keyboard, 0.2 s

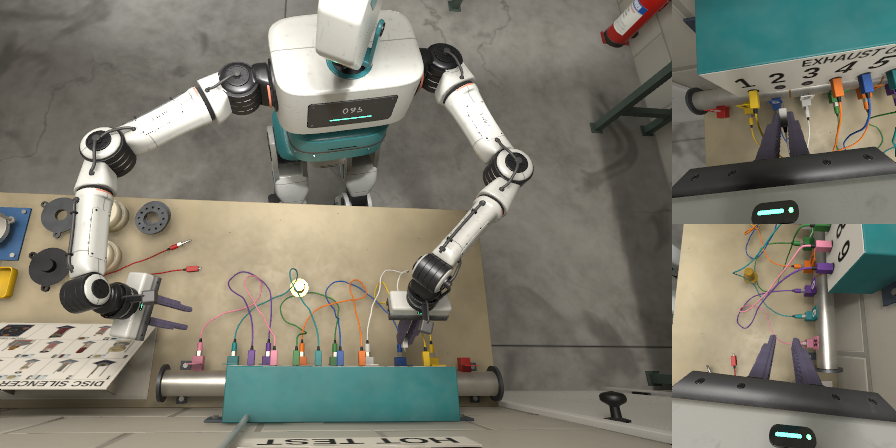R -267 993 96, 42 90 -7, -14 -1 -99, 30. L 259 999 53, 0 90 -43, -100 0 0, 13. Base. Camera 1214, 9 94 32, 100 -9 0

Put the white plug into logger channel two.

L> s2 x13
